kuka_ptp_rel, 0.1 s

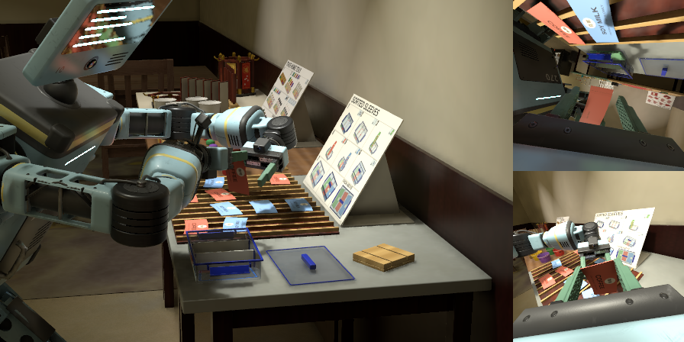R joints 117 16 -88 116 13 -34 68, 465 181 212, 38 92 -13, 92 -37 8, 56. L joints 104 63 -71 86 150 -87 94, 488 265 136, -29 -89 -35, 95 -30 -4, 67. Torso joints 307. Base. Camera 807 -1562 625, -16 96 -25, 99 16 0

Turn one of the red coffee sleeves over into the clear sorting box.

R: PTP_REL {A1 3.78, A2 0.09, A3 -1.50, A4 0.00, A5 6.98, A6 -2.01, A7 0.06}
R: GRIP(54.3)
L: PTP_REL {A1 1.02, A2 2.92, A3 -0.48, A4 5.35, A5 -4.20, A6 3.09, A7 4.47}
